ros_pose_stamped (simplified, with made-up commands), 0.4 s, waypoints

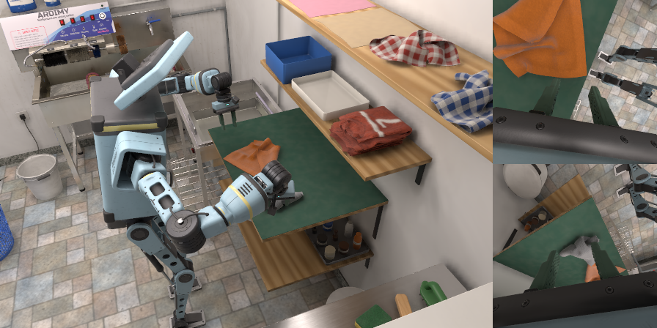R 418 -433 1102, 15 35 -92, -95 31 -4, 51. L 403 152 1054, 1 -26 -96, -98 -18 4, 46. Base. Camera 69 -1358 2092, 20 75 -64, 95 -30 -5
right_pose: {position: {x: 0.4185, y: -0.4334, z: 1.1018}, orientation: {x: -0.581, y: 0.791, z: 0.096, w: 0.168}}
right_gripper: {position: 0.0506}
left_pose: {position: {x: 0.4034, y: 0.1518, z: 1.0536}, orientation: {x: 0.761, y: -0.635, z: 0.090, w: 0.098}}
left_gripper: {position: 0.0459}
base: {forward: 0.0000, left: 0.0000, turn_left: 0.000}

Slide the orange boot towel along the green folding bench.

right_pose: {position: {x: 0.4186, y: -0.4336, z: 1.1017}, orientation: {x: -0.581, y: 0.791, z: 0.096, w: 0.168}}
left_pose: {position: {x: 0.4028, y: 0.1496, z: 1.0473}, orientation: {x: 0.768, y: -0.629, z: 0.084, w: 0.090}}
left_gripper: {position: 0.0429}
